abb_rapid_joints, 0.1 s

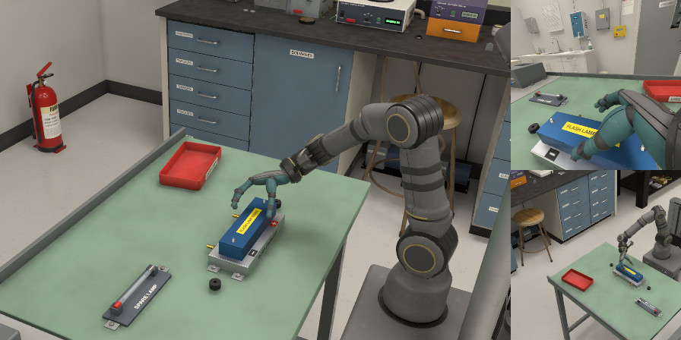R joints 8 11 -23 122 77 63 -61, 455 -17 95, 1 76 -64, 100 -1 0, 75, tips 12 -5 105, 18 83 106, 4 83 105. Torso joints 467. Base. Camera 43 1015 842, 32 -80 -50, -92 -40 5
MoveAbsJ [8.2,11.1,-23.2,121.9,77.4,62.8,-61.5], vmax, fine, tool0;
g_MoveTo 75.1;
Set_thumb [12.3,-4.5,104.6];
Set_index [17.7,83.0,105.6];
Set_middle [3.8,83.3,105.3];
Set_torso [467.0];
Set_base [0.0,0.0,0.0];

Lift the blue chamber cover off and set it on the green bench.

MoveAbsJ [8.6,15.3,-22.1,123.5,81.9,62.4,-67.6], vmax, fine, tool0;
g_MoveTo 69.6;
Set_thumb [12.3,-0.5,104.6];
Set_index [17.7,79.0,105.6];
Set_middle [3.8,78.3,105.3];
Set_base [0.0,-0.2,0.0];
